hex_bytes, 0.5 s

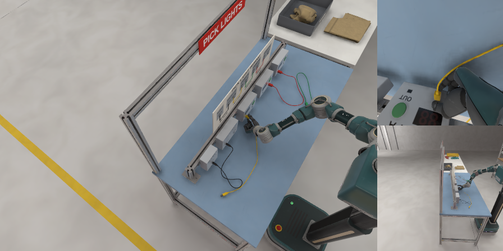R 261 1341 815, -32 5 95, -3 100 -6, 15, tips 15 27 124, 15 68 125, 7 44 66, -10 41 58, -22 41 52. Base. Camera 2252, -8 86 50, 100 9 0

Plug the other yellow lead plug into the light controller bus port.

80280D794800800800D3A80181180B8037D28118017FC8348028038147FB7F48347FC8007FE
